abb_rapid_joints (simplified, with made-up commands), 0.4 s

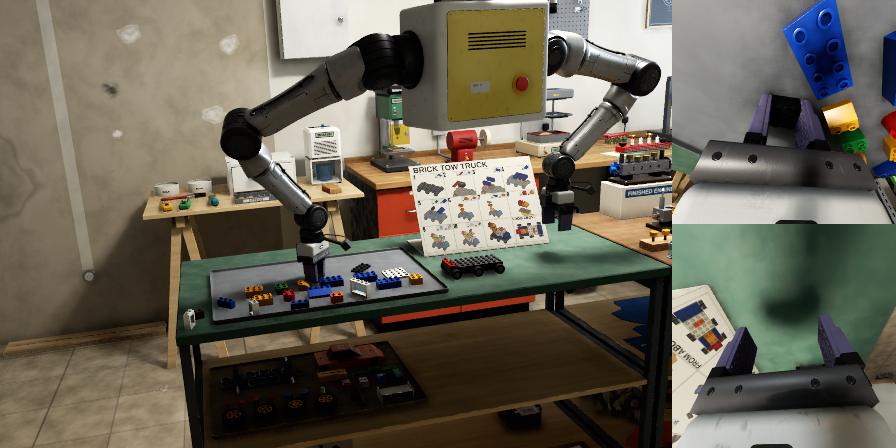R joints 18 82 -91 125 24 -46 -6, 140 -400 922, 0 0 -100, -98 19 0, 77. L joints 57 51 -123 99 46 -42 -66, 320 316 842, 0 0 -100, -62 78 0, 31. Torso joints 565. Camera -1247 892 1436, 89 -37 -26, -40 -92 -6
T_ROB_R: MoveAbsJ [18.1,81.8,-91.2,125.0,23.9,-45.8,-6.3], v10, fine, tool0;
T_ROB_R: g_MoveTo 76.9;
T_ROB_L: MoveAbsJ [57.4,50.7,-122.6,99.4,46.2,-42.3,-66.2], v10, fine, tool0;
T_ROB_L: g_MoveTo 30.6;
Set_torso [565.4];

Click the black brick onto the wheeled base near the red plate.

T_ROB_R: MoveAbsJ [18.2,82.0,-91.2,125.2,24.0,-45.8,-6.4], v10, fine, tool0;
T_ROB_L: MoveAbsJ [60.1,52.4,-122.6,106.5,45.0,-47.0,-61.8], v100, fine, tool0;
T_ROB_L: g_MoveTo 0.0;
Set_torso [564.1];
